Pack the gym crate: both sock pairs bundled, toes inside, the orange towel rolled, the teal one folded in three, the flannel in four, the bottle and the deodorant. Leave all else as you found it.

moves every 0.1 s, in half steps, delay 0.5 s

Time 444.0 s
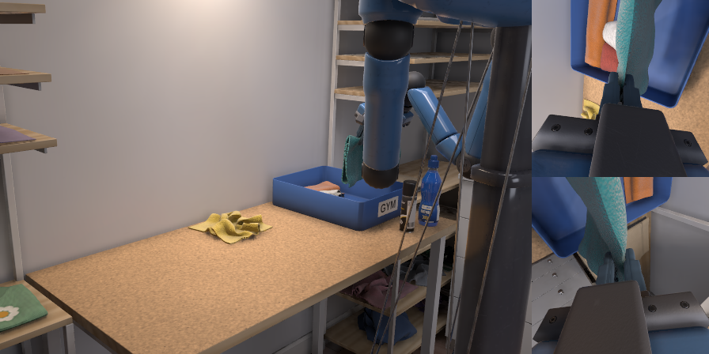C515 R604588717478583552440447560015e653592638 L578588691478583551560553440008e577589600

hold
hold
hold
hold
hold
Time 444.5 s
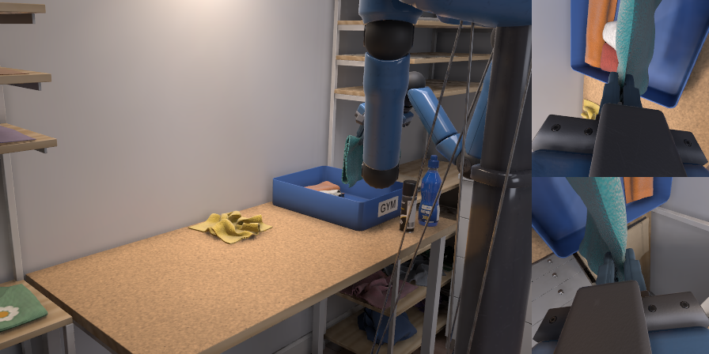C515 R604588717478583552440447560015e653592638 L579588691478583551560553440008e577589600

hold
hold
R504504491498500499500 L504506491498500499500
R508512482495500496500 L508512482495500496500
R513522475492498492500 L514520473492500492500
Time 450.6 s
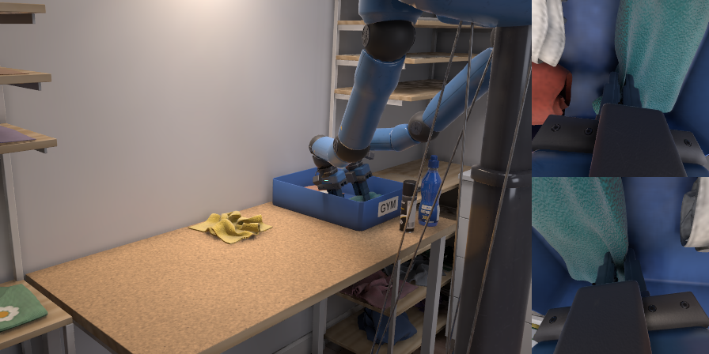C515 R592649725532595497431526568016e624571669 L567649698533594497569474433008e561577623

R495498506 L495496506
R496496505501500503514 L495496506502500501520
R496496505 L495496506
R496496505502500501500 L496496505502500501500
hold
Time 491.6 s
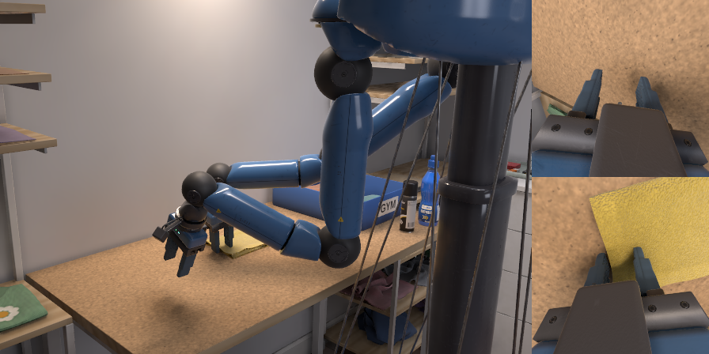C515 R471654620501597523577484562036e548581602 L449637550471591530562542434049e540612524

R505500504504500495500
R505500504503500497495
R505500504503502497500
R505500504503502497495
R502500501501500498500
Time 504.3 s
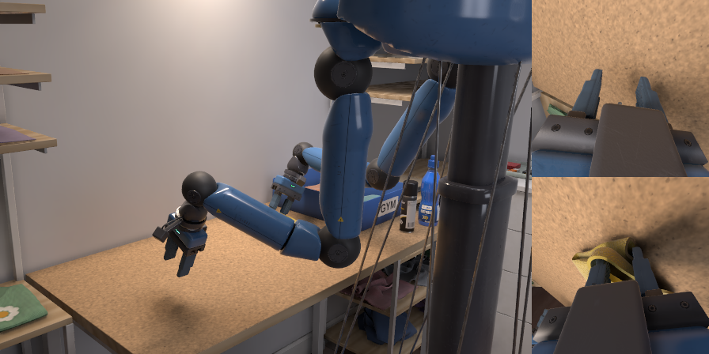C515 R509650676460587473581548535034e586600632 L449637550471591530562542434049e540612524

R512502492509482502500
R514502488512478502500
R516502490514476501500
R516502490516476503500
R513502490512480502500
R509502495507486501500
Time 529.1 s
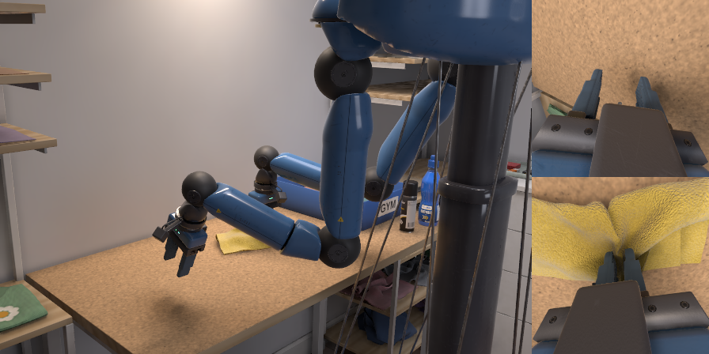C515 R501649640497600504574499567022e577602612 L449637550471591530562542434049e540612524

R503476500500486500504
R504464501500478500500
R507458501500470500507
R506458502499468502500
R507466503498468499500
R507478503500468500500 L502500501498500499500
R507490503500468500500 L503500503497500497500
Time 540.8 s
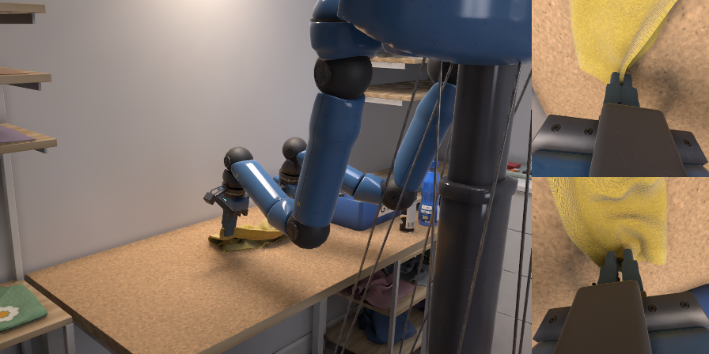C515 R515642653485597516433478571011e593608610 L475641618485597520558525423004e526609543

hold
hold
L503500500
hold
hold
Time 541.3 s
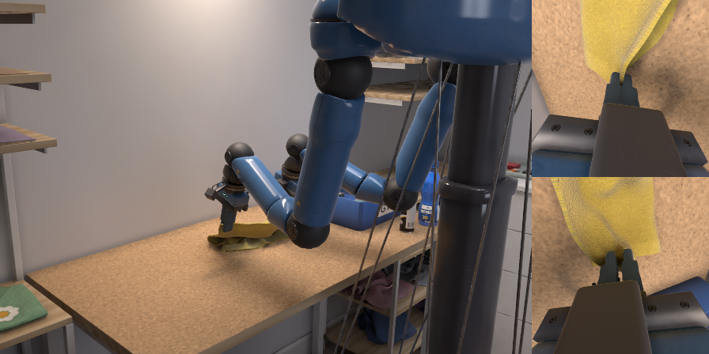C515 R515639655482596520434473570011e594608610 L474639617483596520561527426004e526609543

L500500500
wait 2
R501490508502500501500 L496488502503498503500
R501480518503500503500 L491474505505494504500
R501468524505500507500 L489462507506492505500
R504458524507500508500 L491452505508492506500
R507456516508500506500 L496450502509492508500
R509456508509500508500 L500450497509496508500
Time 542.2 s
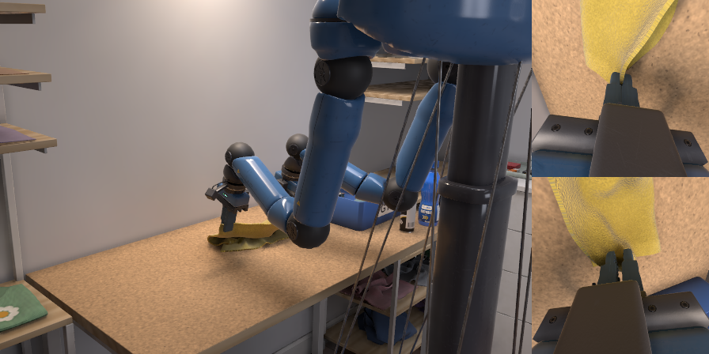C515 R515639655482596520434473570011e594608610 L474639618483596520561527426004e526609543

R514458498509502508500 L508452491509498508500
R519460492509502508500 L514454486509498508500
R518468487507500508497 L515462484507500508500
R516478487505500507500 L511474486505500507500
R508488493503500503500 L506488492
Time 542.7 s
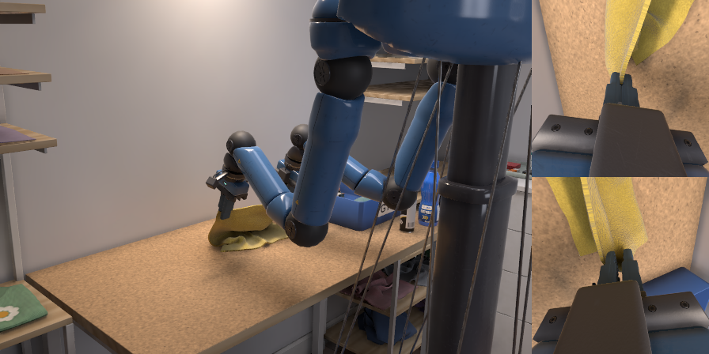C515 R515630660476594525435466568011e593608611 L472628619476594525564535432004e525609544

R503496500501500498504
R500500500500500500504
R500502500500500500500
L500498500
hold
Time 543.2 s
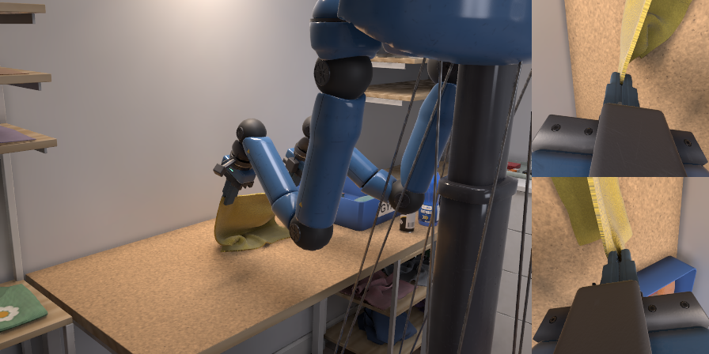C515 R520621658470590531438456566005e598610608 L475617616470590532562544435004e528610541

hold
hold
hold
hold
R500498500
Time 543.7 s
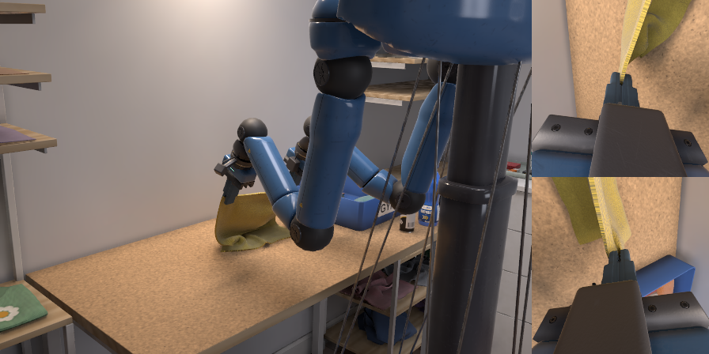C515 R520621658470590532438456565003e598610608 L475617616470590532562544435004e528610541

R500492500e500492500 L501492498e501494498
R500480500e500480500 L501480498e501480498
R500468500e500466500 L500468500e501466498
R501456498e500460500 L500456500e499458502
R501446498e496456502 L500446500e496456505
R502448501e496456502 L500448500e497456503
R502454501e499458502 L500452500e499458502
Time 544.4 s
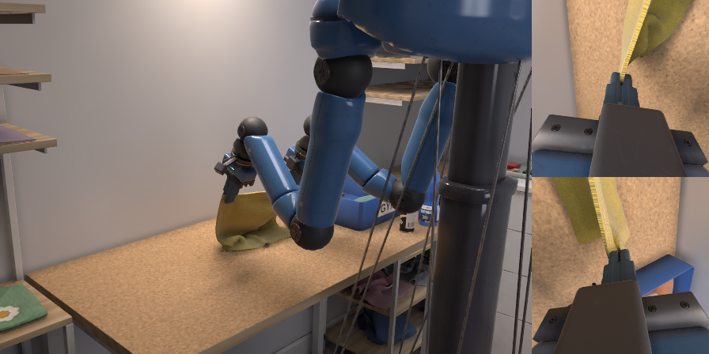C515 R520619658470590532438456565003e598609608 L475616615470590532562544435004e528609541

R500458500e500460500 L500458500e500460500
R500460500e500460500 L500460500e500460500
R500460500e500460500 L498460499e501460498
R500460500e500460500 L498460499e501460498
R500460500e500460500 L501460498e501460498
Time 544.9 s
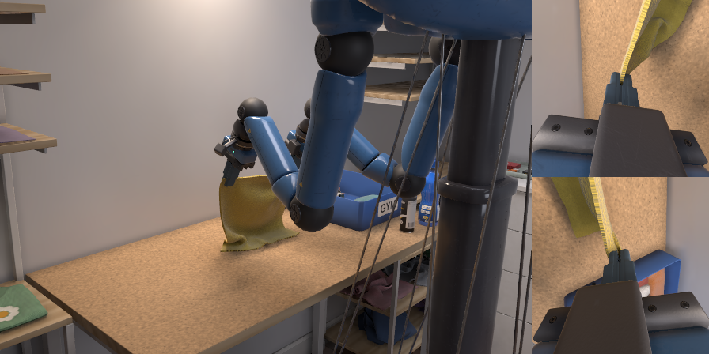C515 R520607658470590532438456565003e597598608 L475603615470590532562544435004e527598542

R500462500e501460498 L501460498e501460498
R500460500e501460498 L500460500e501460498
R500462500e501460498 L500462500e501460498
R500468500e505462497 L500468500e502462494
R502482501e507472498 L500482500e503472493
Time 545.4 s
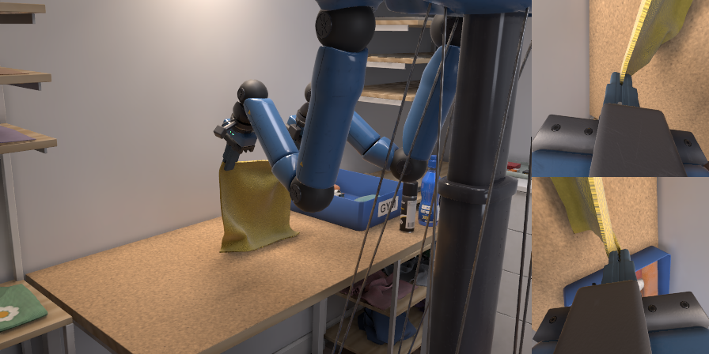C515 R520595658470590532438456565003e597587608 L475592615470590532562544435004e527587542

hold
hold
R500498500
hold
hold
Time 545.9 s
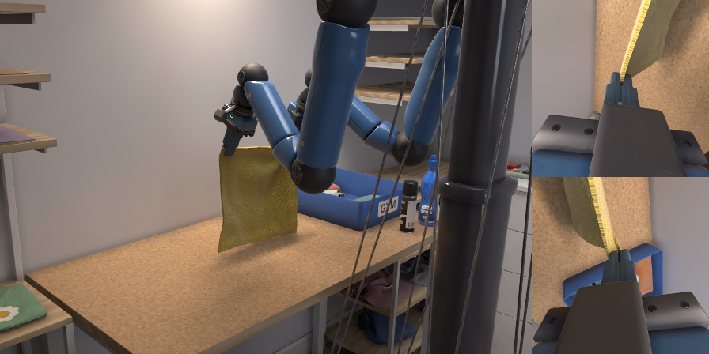C515 R520586658470590532438456565003e598576608 L475582616470590532562544435004e528576542

hold
hold
hold
hold
hold
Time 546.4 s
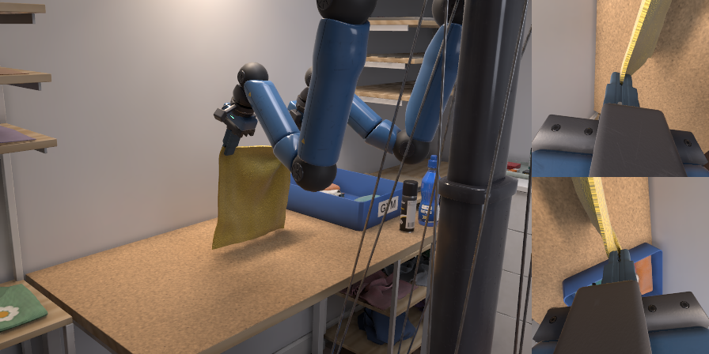C515 R520586658470590532438456565003e598575608 L475582616470590532562544435004e528575541

hold
hold
hold
hold
hold
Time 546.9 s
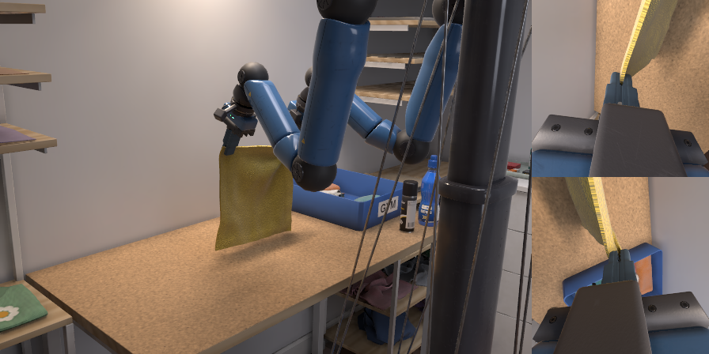C515 R520586658470590532438456565003e598575608 L475582616470590532562544435004e528575541

hold
hold
hold
hold
hold
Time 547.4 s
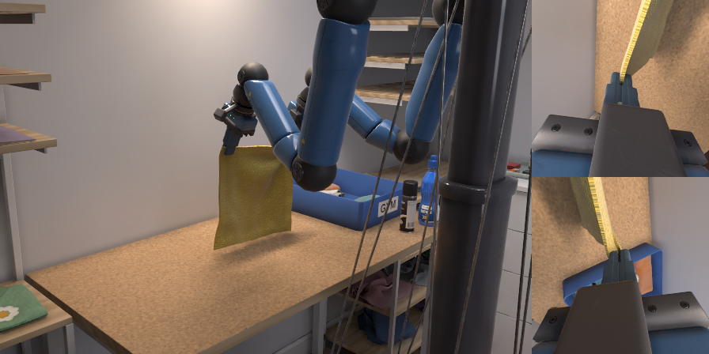C515 R520586658470590532438456565003e598575608 L475582615470590532562544435004e528575541

hold
hold
hold
hold
hold
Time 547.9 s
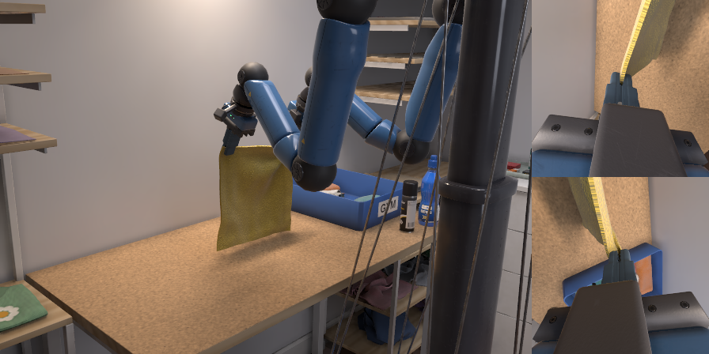C515 R520586658470590532438456565003e598575608 L475582616470590532562544435004e528575541

hold
hold
hold
hold
hold
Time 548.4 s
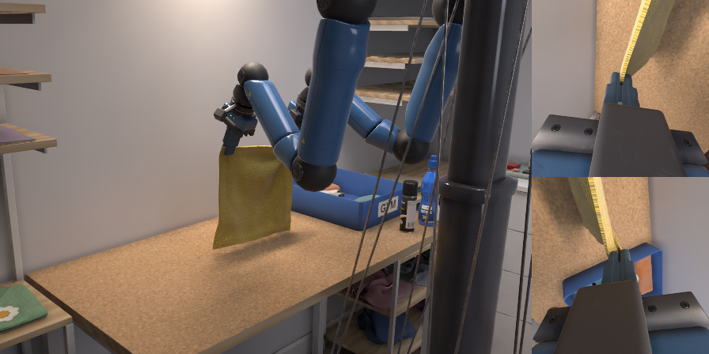C515 R520586658470590532438456565003e598575608 L475582616470590532562544435004e528575541

hold
hold
hold
hold
hold
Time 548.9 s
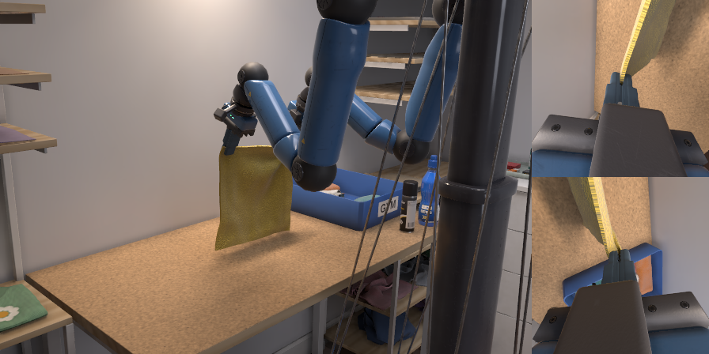C515 R520586658470590532438456565003e598575608 L475582616470590532562544435004e528575541

hold
hold
hold
hold
hold
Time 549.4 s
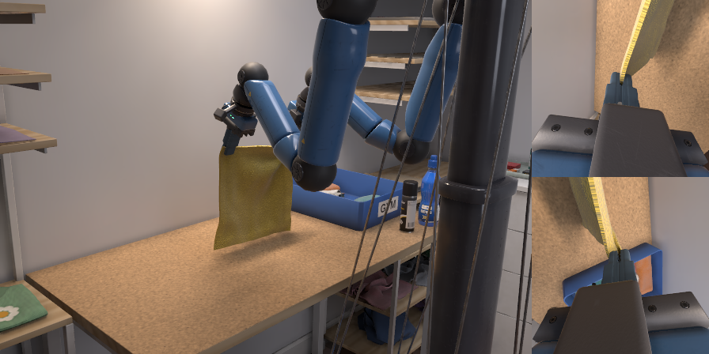C515 R520586658470590532438456565003e598575608 L475582616470590532562544435004e528575541

hold
hold
hold
hold
hold
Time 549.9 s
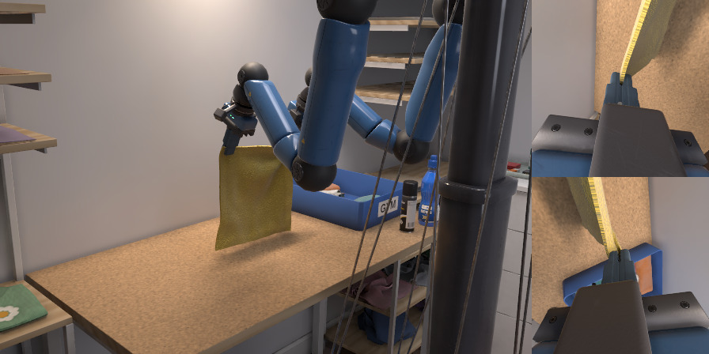C515 R520586658470590532438456565003e598575608 L475582616470590532562544435004e528575541

hold
hold
hold
hold
hold
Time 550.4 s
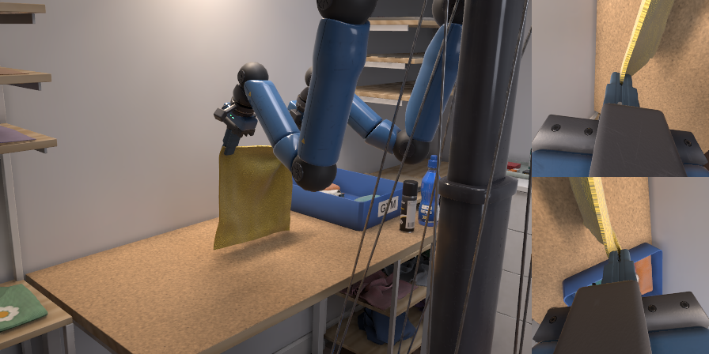C515 R520586658470590532438456565003e598575608 L475582615470590532562544435004e528575541

hold
hold
hold
hold
hold
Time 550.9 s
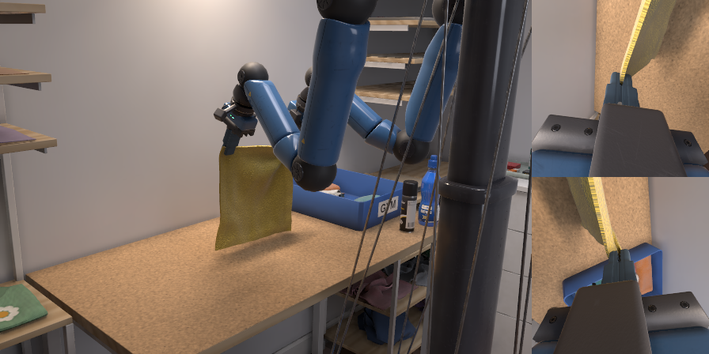C515 R520586658470590532438456565003e598575608 L475582616470590532562544435004e528575541

hold
hold
hold
hold
R510490490502500501500 L509498489502500501500
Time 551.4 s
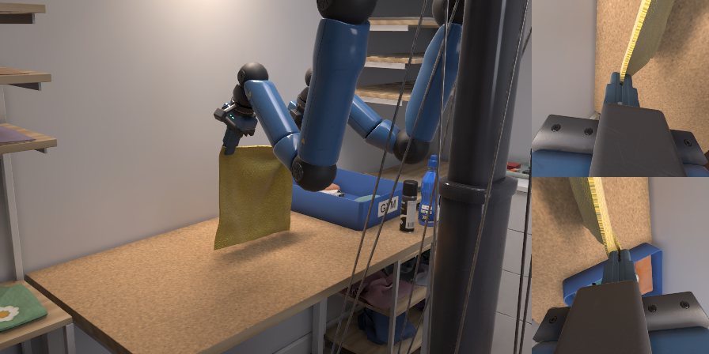C515 R520586658470590532438456565003e598575608 L475582616470590532562544435004e528575541

R518482481503500503500 L518498481503500503500
R517486483503500503500 L517502483505500504500
R508496491503500503500 L508508491
R492516507 L492522507
R480534522 L478536521
R473538530 L472538529
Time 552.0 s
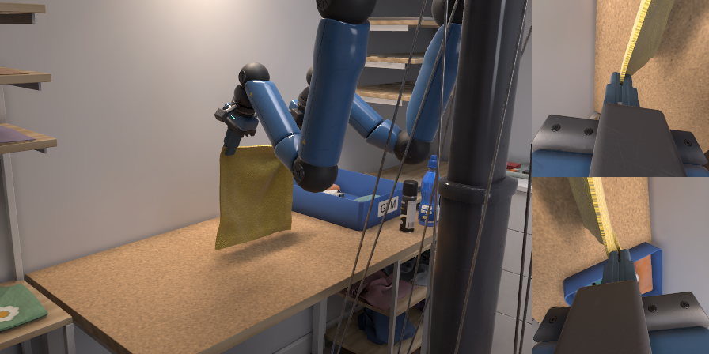C515 R521584657469590532439456565003e599575608 L476582614469589533562545435004e529575540

R472536529498500499500 L473536530498502499500
R474534526 L476534527
R477532525498500499500 L476532524498500499500
R478532524 L477532522
R477532525498500499500 L478532524498500499500
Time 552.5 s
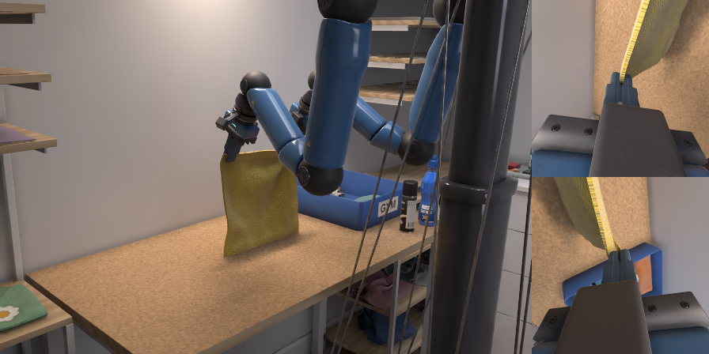C515 R520588658468589534439454565003e601575606 L475588615468589534561546436004e531576537

R476534527 L477534525
R477534525498500499500 L474534526498500499500
R476534524 L476534524
R476534524498498499500 L477532525498500499500
R477532525498498499500 L478532524498500499500
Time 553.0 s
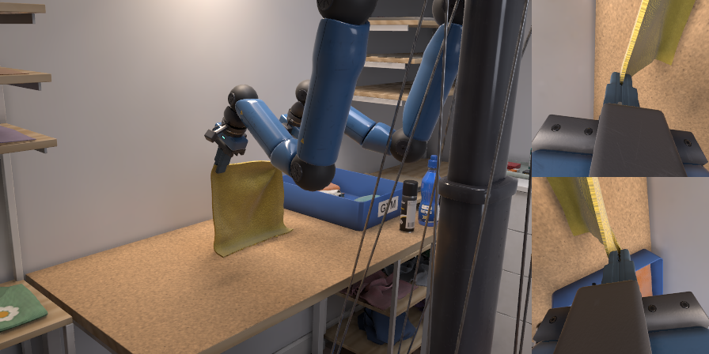C515 R513598665470590532438456565003e596574610 L468597623470590532561544435004e527574541

R477532525497500497500 L476532524498500499500
R477534525 L476534524497500497500
R477534525500500497500 L477534525497500497500
R477534525498500496500 L477534525
R477530525497500497500 L477532525498500499500
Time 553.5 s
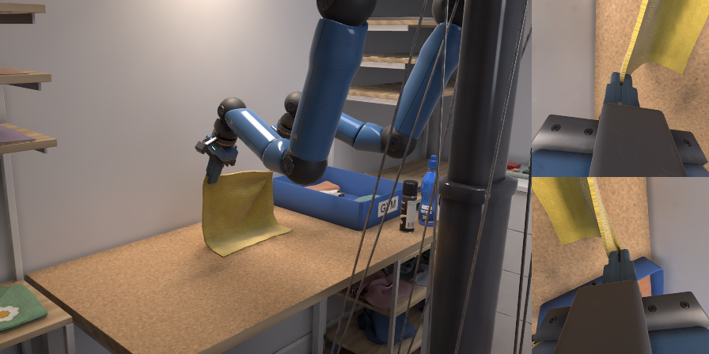C515 R506607672471591530437458566003e591572614 L461607630471591531562542434004e523573547

R482524519 L482524519497500497500
R487518513498500499500 L487516513
R495508506 L495508506
R499500502 L499500502
hold
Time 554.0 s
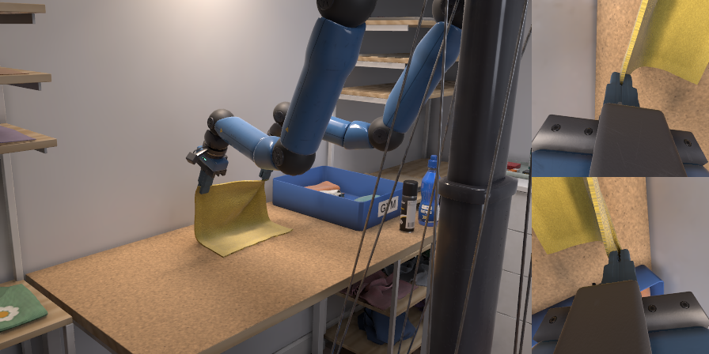C515 R500617679474592528436461567003e583568619 L455617637473592529563539433004e517569554

hold
hold
hold
hold
hold
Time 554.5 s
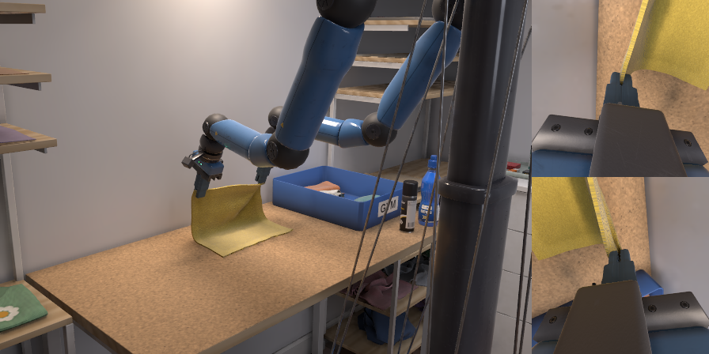C515 R497620682474593527436463567003e580566622 L452620639474593527563538432004e514567558

R494508508498500499500 L493508505498500499500
R485516516 L486518512498498496500
R483518515497500497500 L486520512497498495500
R490516510497500497500 L491518505
R509510492 L509510489498500499500
R526502474 L527502470
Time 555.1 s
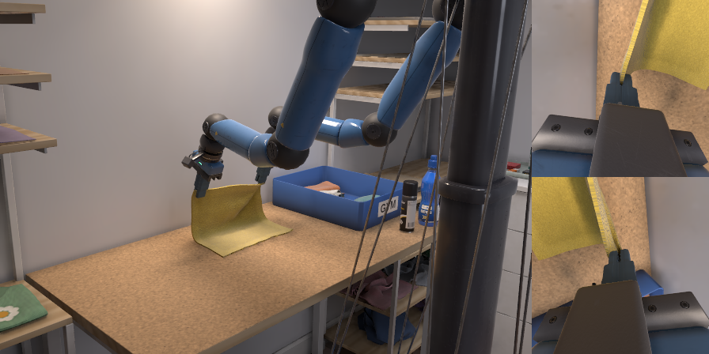C515 R497620682474593527436463567003e580566622 L452620639474593527563538432004e514567558

R534498464 L537498460
R536500462502500501500 L537500460500500503500
R532508467505500504500 L533508465503500505500
R527516473506500505500 L528514469508500506500
R523522475508500506500 L525520472508500506500
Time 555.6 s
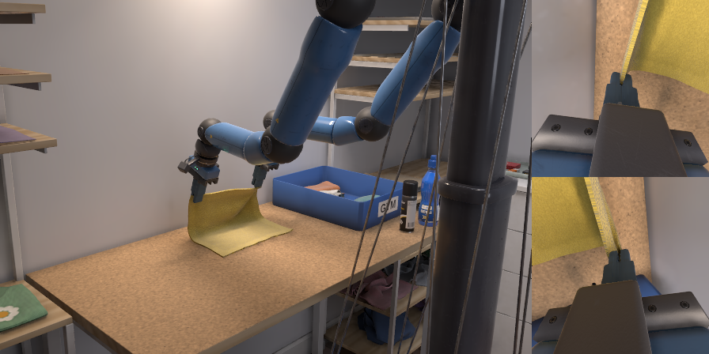C515 R495625684476594525435465568003e576563625 L450625641477594525565534432004e512565561

R523524475508500506500 L525524472508500506500
R524524476509500508500 L524526470508500506500
R522524476509500508500 L523526472508500509500
R522528476507500508500 L521528474508500509504
R520530478507500508500 L520530475508500506500
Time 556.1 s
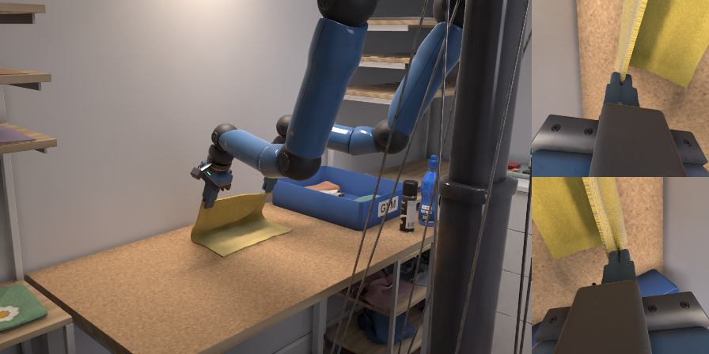C515 R504626675473592528437461567003e587570617 L460626631473592528564539433004e521572549

R518534481508500506500 L519532477508500506500
R515534481508500506500 L518534478507500508500
R516536480506500505500 L518536478505500507500
R518536481506500505500 L518536478506500505500
R517536483506500505500 L518536481506500505500
